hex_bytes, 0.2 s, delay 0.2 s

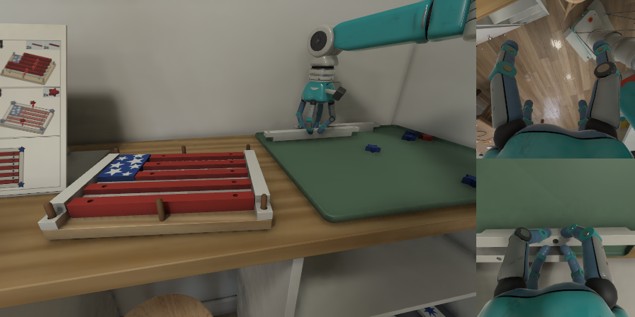R 210 169 583, 0 100 1, -82 -1 57, 25, tips 0 -19 122, 20 0 122, 0 19 123, -20 0 122. L -353 0 -44, 0 100 0, 79 0 62, 126, tips 0 73 123, 73 0 123, 0 -73 123, -73 0 123. Base. Head -38 24. Camera 203, 0 41 91, 100 0 0

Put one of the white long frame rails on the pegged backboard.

91F89174D7FF80080DECD800800800800800800800800800800800800800800800800800800000800800800800800800800800800800800800800800800800800
